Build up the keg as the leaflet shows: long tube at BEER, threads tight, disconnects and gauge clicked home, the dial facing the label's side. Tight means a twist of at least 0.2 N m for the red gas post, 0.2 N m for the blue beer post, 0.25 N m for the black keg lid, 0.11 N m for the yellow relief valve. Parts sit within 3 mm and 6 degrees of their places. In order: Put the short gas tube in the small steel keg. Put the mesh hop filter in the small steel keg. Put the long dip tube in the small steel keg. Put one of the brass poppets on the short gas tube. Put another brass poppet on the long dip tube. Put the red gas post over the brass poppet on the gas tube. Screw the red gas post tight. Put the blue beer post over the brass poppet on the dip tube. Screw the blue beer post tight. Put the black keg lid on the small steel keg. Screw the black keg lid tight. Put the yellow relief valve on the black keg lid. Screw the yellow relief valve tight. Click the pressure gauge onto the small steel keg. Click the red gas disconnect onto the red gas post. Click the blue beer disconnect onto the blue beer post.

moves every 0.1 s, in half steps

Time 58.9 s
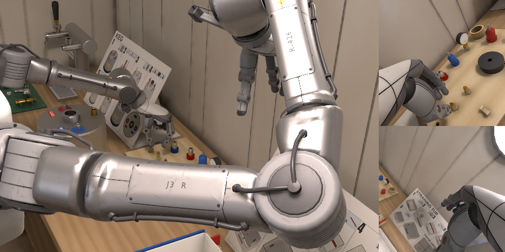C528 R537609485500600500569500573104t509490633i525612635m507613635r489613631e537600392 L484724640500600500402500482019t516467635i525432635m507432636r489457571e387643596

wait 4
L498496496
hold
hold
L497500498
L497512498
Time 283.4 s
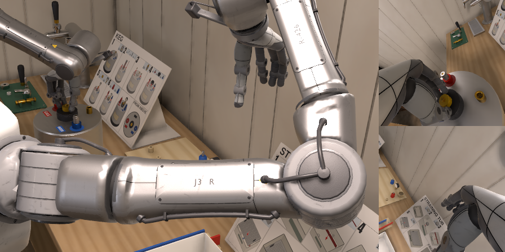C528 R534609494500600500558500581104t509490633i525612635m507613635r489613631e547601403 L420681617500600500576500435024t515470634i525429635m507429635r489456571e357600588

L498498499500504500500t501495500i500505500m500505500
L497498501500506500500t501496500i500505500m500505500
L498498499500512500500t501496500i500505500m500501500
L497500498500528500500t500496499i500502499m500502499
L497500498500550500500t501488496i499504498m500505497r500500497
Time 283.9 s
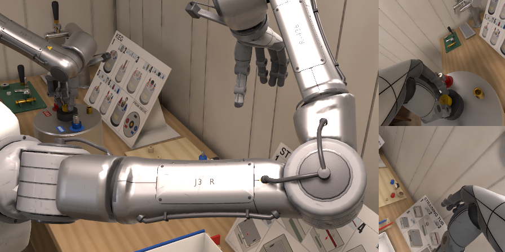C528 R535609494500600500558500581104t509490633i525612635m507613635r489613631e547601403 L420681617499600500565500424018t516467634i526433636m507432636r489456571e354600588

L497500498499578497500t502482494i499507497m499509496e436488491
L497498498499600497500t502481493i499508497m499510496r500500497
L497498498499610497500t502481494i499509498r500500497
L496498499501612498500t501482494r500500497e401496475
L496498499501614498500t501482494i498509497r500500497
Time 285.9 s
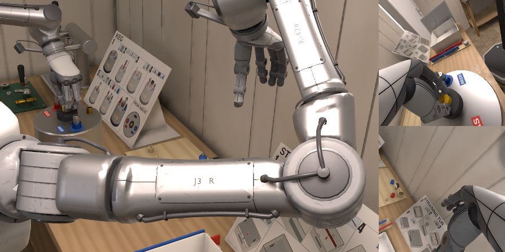C528 R534609494500600500558500581104t509490633i525612635m507613635r489613631e547601403 L419682617501600501439500579015t516464634i526434635m506433635r489454560e339605586

L498498499498614503500t500483494e622532519
L497498498501604503500t500483494m501509496
L497498498501564503500t500483494i498510497
Lt500483494
Lt500482494
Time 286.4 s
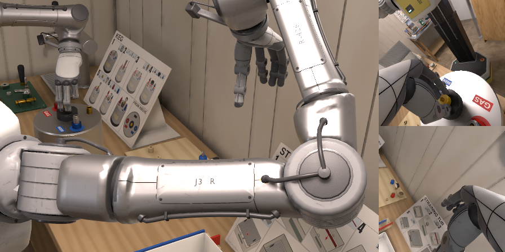C528 R534609494500600500558500581104t509490633i525612635m507613635r489613631e547601403 L419682617501600499492501600016t516465634i526434635m507433635r489454560e357610589

L497498498501502503500t500482494i498509497
Lt500482494
Lt500487496i499506498m500506498
L497498498502500501500t500496499i500502499m500502499
L497498498502494501500t500501500i501500500m500499500
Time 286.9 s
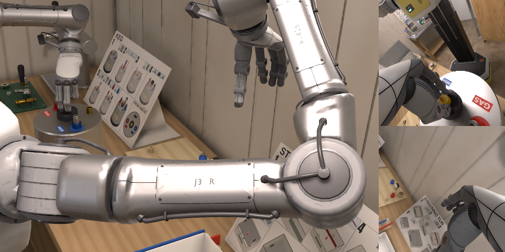C528 R534609494500600500558500581104t509490633i525612635m507613635r489613631e547601403 L419682617500600500491500600017t516466634i526433635m506432635r489454560e357610589

L497498498500478500500i500499500
L498498499500456500500t500501500i500499500m500499500
L498498499500422500500i500499500e440484493
L497498498501394498500t500503500i500497500m500497500
L494498498501382498500t499505500i500494500m500495500r500501504e396462476
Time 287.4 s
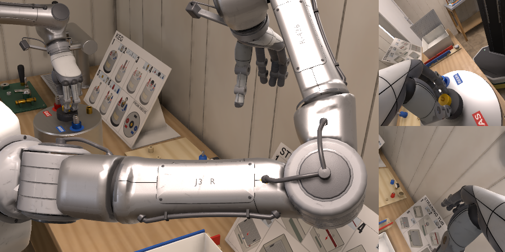C528 R534609494500600500558500581104t509490633i525612635m507613635r489613631e547601403 L419682617498600500434499575023t515469634i526430635m506429635r489454560e344606587

L493496496499390497500i499494500r500501506
L498496496499432497500r500501507
L499498497501474496500i500499500r500501506
Lr500501505
Lm500501500r500501503
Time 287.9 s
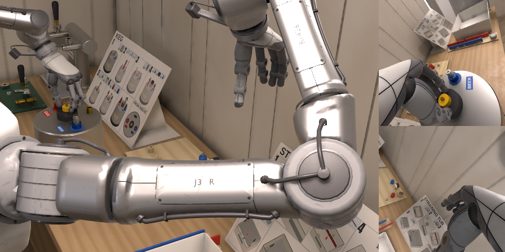C528 R535609494500600500558500581104t509490633i525612635m507613635r489613631e548601404 L419682617500600500409500542031t515472634i526426635m506426635r489456570e331601583

Li500501500r500501502
hold
L498498496
hold
L499498497
hold
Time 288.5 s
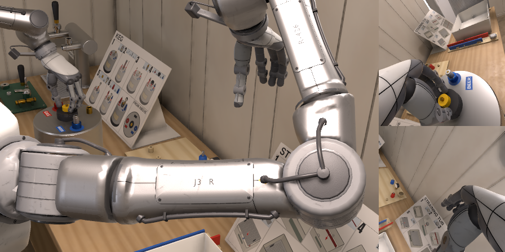C528 R534609494500600500558500581104t509490633i525612635m507613635r489613631e547601403 L419682617500600500409500542030t515473634i526426635m506427635r489457571e330601583

hold
hold
Lt500497500i500504500m500504500
Lt501494500i500507500m500505500
Lt501491500i500505500m500505500
Lt501496500i500505500m500501500
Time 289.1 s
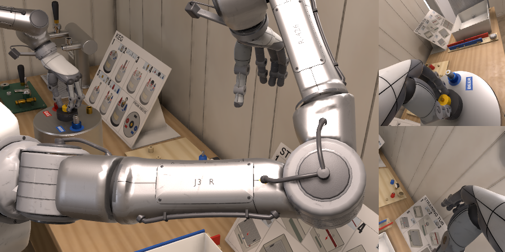C528 R534609494500600500558500581104t509490633i525612635m507613635r489613631e547601403 L419681617500600500409500542019t516466634i526432635m506430636r489457571e330601583

Lt500497500i500505500
L498498499500502500500t500496498i500503499m500504498
L498500499500504500500t501486496i499506498m500509497r500500497
L498500499500508500500t501482494i498508497m500511496
L498498499500520500500t501483494r500500497
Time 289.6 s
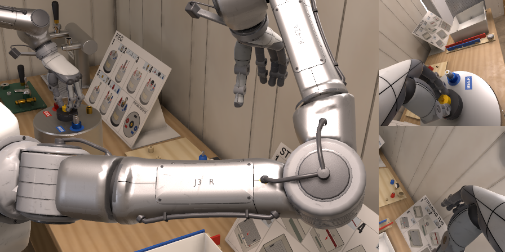C528 R534609494500600500558500581104t509490633i525612635m507613635r489613631e547601403 L419682617500600500411500546016t516465634i526434635m507431635r489457568e331601584

L498498499500532500500t501483494i498509497r500500497
L498498499500538500500t501484495r500500497e539516514
L501498498500540500500t501481494i499511497m500511496r500500497
L501498498500540500500t502479492i499512495m500512495r500499497
L501498498502540501500t502476491i498514495m500512495r500499497
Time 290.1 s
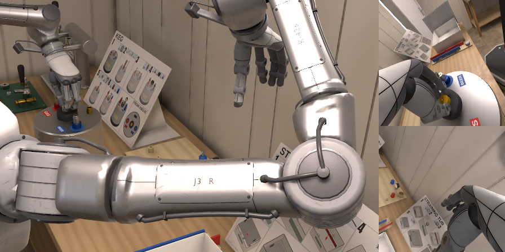C528 R534609494500600500558500581104t509490633i525612635m507613635r489613631e547601403 L419682617501600500431501573015t516465633i526435635m506432635r489456564e338605586

L501498498502532501500t502476491r500499497
L501498498499524502500t502476491i498511496m500513495
L499498497499516502500t502476491r500499498
L499498497t502476491m500512495
L499498497502504501500t502476491i497512496r500498499
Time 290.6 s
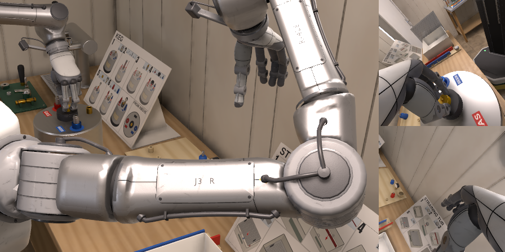C528 R534609494500600500558500581104t509490633i525612635m507613635r489613631e547601403 L419682617500600499443500582014t516464634i526435635m506434635r489455561e343607587

Lt502476491
Lt502476491
Lt502476490m501511495
Lt501476491
Lt501476491
Lt500488496i499507498m500506498
L498498496t500500499i500501500m499500500
Lt500501500i500499500m500499500
hold
Lt500499500i500499500m500499500
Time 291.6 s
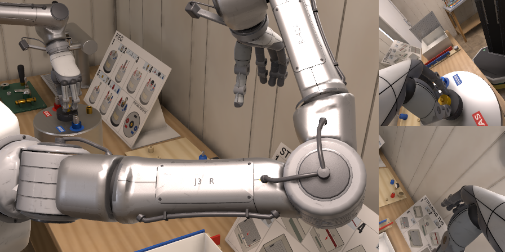C528 R534609494500600500558500581104t509490633i525612635m507613635r489613631e547601403 L419681617500600500444500583018t516467634i526433635m505432635r489453560e344607587

Lt500500499i500498500m500499500
Lt499504500i500494500m500495500
Lt499506500i499494500m501493500r500502505
Lr500503507
Lt500502501m501498500r500503507
Lr500501506
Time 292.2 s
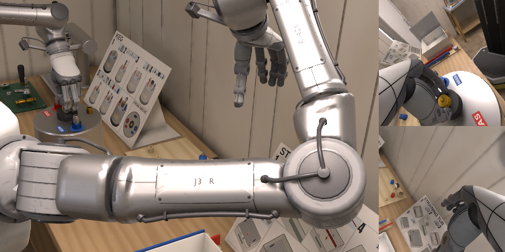C528 R534609494500600500558500581104t509490633i525612635m507613635r489613631e547601403 L419681617499600500444500583031t515473634i525427635m506425635r489456567e344607587

Lm501501500
Lr500500503
hold
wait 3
L500498500
hold
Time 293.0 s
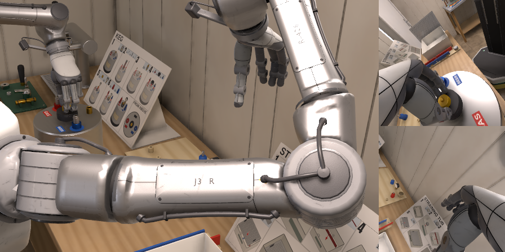C528 R534609494500600500558500581104t509490633i525612635m507613635r489613631e547601403 L419681617500600500444500583030t515472634i525426635m507426635r489457571e344607588

hold
hold
L499498497500470500500e482490495
L498498496500440500500
L495498497501426498500e442470483
